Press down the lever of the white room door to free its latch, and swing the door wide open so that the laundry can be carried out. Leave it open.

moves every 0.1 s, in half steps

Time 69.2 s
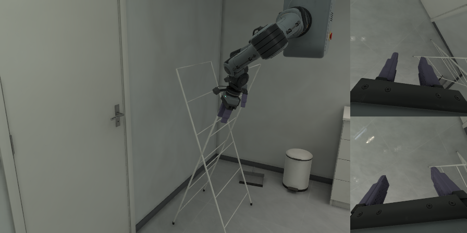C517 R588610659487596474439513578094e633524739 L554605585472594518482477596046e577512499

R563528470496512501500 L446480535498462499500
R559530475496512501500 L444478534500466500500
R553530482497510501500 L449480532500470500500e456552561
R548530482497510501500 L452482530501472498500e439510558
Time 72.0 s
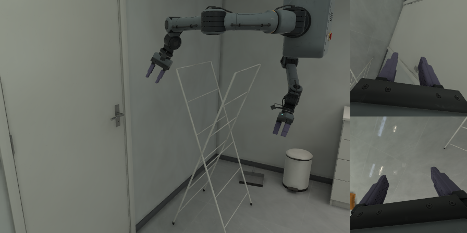C517 R650650652466591475489523597094e688552739 L470564621452587504415452522046e537495553

B530507478
B542509470
B551510463
B556511459
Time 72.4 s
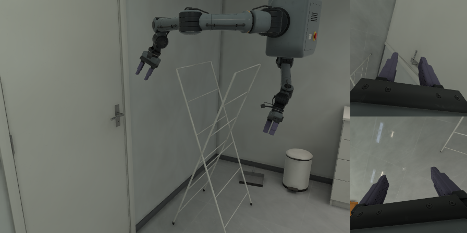C517 R637650658464591478498523597094e682552742 L454564643452587509418452530046e515495570

B559512457
B558512457
B553511460
B545510466
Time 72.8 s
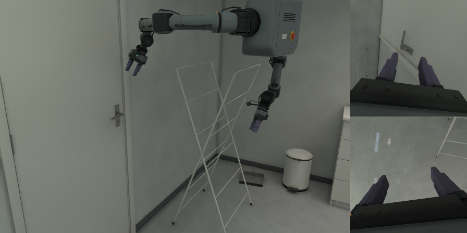C517 R615650672461591484512523597094e673552747 L432564683454587515423452541046e486495599

R504500499 B535508473
B524505482
B511502492
hold
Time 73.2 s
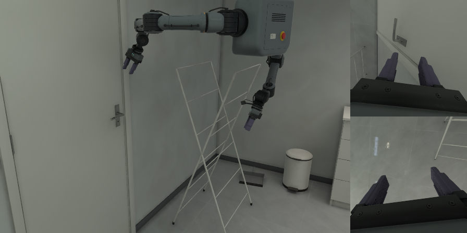C517 R609650677460591485516523596094e670552750 L427564696454587517425452545046e474495613

hold
R500502500 L500502500 B501500500
R497508501e500508500 L499506502e500508500
R497518501e500518500 L499518502e500518500
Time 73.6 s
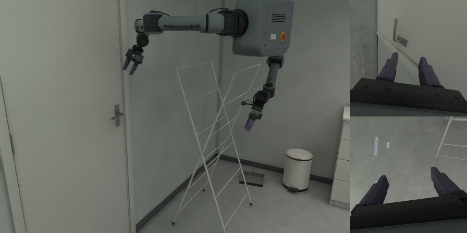C517 R609652677460591485516523596094e670553750 L427565696454587518425452545046e474496613

R503528499e500530500 L501530498e500530500
R502538501e500538500 L500538500e500538500
R499546502e498544499 L500546500e500544500
R500552500e497546497 L500552500e500546500
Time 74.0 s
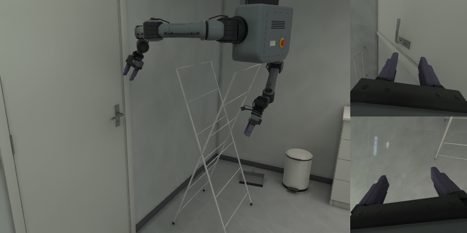C517 R610659677460591485516523596094e669561750 L427573696454587518425452545046e474504613

R501550498e499544497 L500550500e500544500
R501542498e501542498 L500542500e500542500
R500540500e500540500 L500540500e500542500
R500538500e500538500 L500538500e500540500
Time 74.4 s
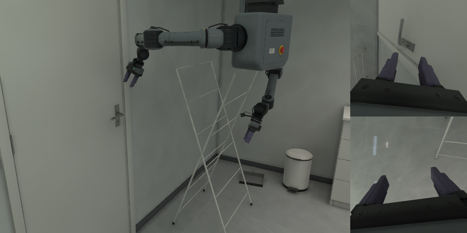C517 R610670677460591485516523596094e669571750 L427583696454587518425452545046e474514613

R498534499e500536500 L500536500e500536500
R498534499e502536501 L500534500e500534500
R500538500e500538500 L500538500e500538500
R502538501e499538502 L500538500e500538500
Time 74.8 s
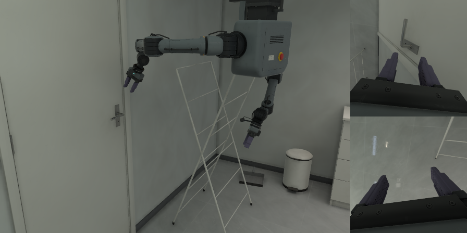C517 R610679677460591485516523596094e669579749 L427593696454587517425452545046e474522613

R500538500e499540502 L500540500e500540500
R500540500e500542500 L500540500e500540500
R500540500e502540501 L500540500e500540500
R500540500e500540500 L500540500e500540500
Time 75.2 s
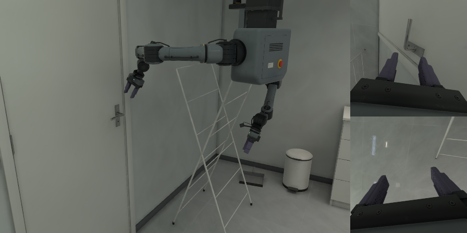C517 R610688677460591485516523596094e669588750 L427602696454587518425452545046e474531613

R500542500e500540500 L500540500e500542500
R500540500e500540500 L500538500e500540500
R500538500e500540500 L500540500e500540500
R500538500e502540501 L500538500e500540500
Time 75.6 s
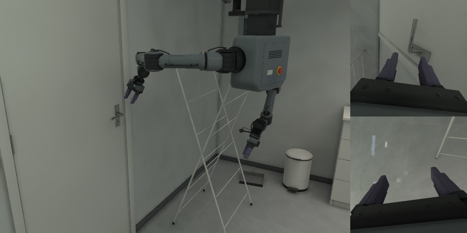C517 R610697677460591485516523596094e669597750 L427611696454587517425452545046e474540613

R500534500e503538503 L500532500e500538500
R500524500e503530503 L500524500e500530500
R500512500e501516503 L500512500e500516500
hold
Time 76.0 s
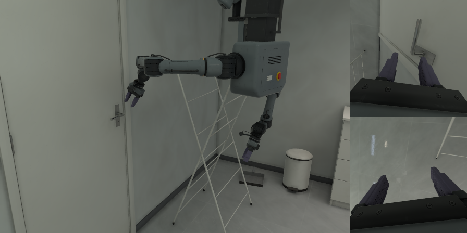C517 R610701677460591485516523596094e670603750 L427615696454587518425452545046e474546613

hold
hold
hold
L484512497498500499500
L468524494
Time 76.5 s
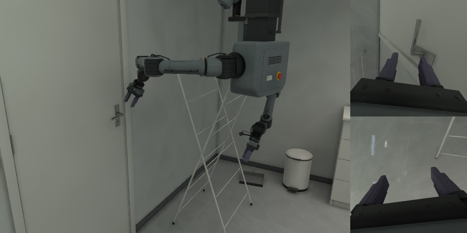C517 R610701677460591485516523596094e670603750 L426616695455587517425452545046e474547613

L460534495499498497500
L453542495497498497500
L451552496
L450558498498500499500
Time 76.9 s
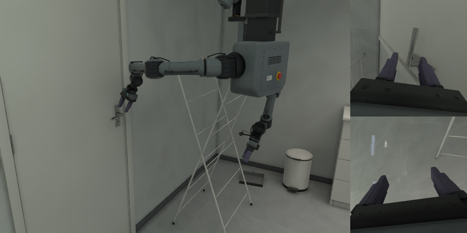C517 R610701677460591485516523596094e670603750 L416625695456589515423454545046e474550617

R500500500 L456560500498498499500
L461556504
L469550504500500500500
L477542505
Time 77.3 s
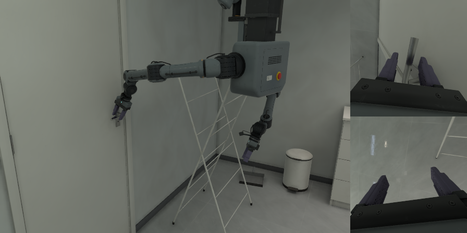C517 R610701677460591485516523596094e670603750 L407637695457589514423456545046e476556626

L484532505
L489524503
L494512500
hold
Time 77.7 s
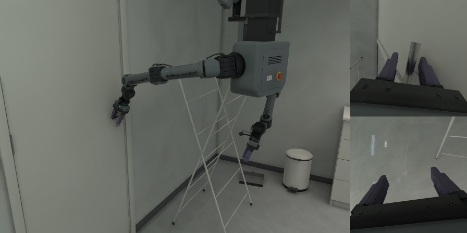C517 R610701677460591485516523596094e670603750 L404642695457589514423455545046e478559630

L500500500
hold
L500500500500500500460
L500500500500500500460
L500500500500500500460
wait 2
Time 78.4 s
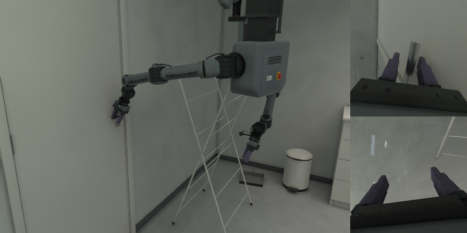C517 R610701677460591485516523596094e670603750 L404642696456589514423455545034e478559630

L500500500500500500466
hold
hold
L500502500
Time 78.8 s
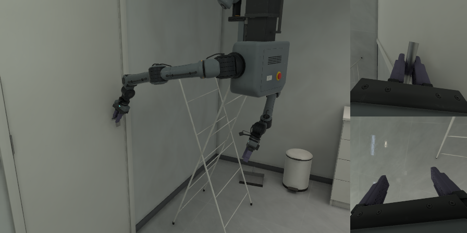C517 R609701677460591485516523596094e670603750 L404642696456589514423455546020e478559630

L501508503508498494500
L503514505516498489500
L506518506522498486500
L506520508524498485500
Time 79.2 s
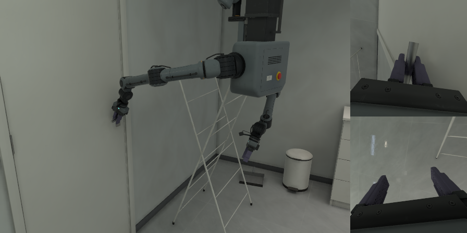C517 R609701677460591485516523596094e670603750 L404645697464590526419456540020e477561626

R502500501 L507520511527498484500
L508520513529498482500
L510520514529498482500
L509518516527498484500
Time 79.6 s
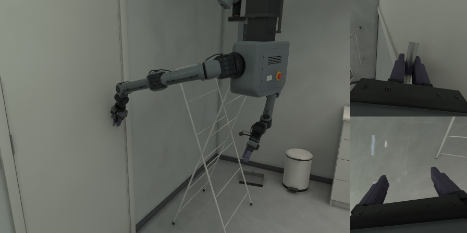C517 R609701677460591485516523596094e670603750 L406649699475586545414459531020e477566622

L509516516527498484500
L509516516526498485500
L508512513522498486500
L509510509516498491500
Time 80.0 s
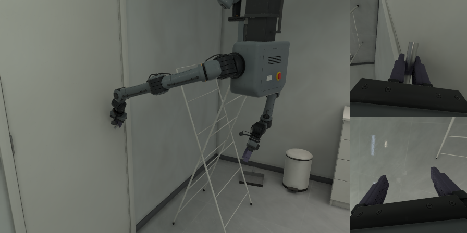C517 R610701677460591485516523596094e670603750 L407652702484578560410463524020e478571621

L519508500508500494500
L530504487501504496500
L540502475496506499500e491492438
L542500468491508503500
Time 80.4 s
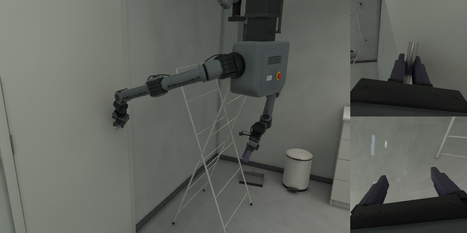C517 R609701677460591485516523596094e670603750 L413652698486578561411463527020e477571612

L541494461482508509500
L537490458477508513500
L539486454473508516500
L540484450471510518500
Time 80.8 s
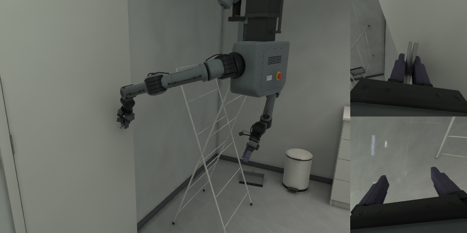C517 R609701677460591485516523596094e670603750 L421649688479586547419458540020e476566598

L543482447473510518500
L546482444473512518500
L553482436475514517500
L559482429480514516500
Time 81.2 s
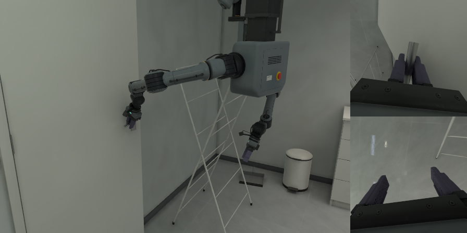C517 R609701677460591485516523596094e670603750 L429645677470589534429455554020e477561587

L565486420483516513500
L566488417487518508500
L565492414492516506500
L563496413497516503500
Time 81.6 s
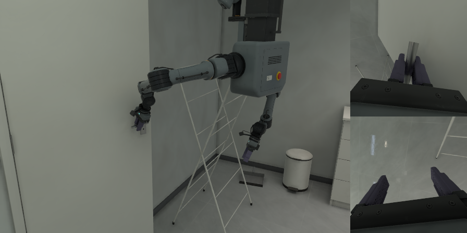C517 R610701677460591485516523596094e670603750 L445643656466589530443455569020e483556569

L559498412497516501500
L556498409497516501500
L552498408498516499500
L549500405498514499500e566458423
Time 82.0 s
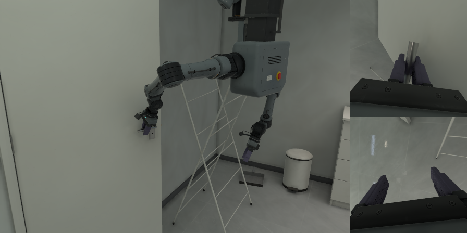C517 R610701677460591485516523596094e670603750 L457642637469589534455455577020e495547550

L545498403497514501500e575458428
L542498400497514501500
L537496401499516502500
L534496399499516502500
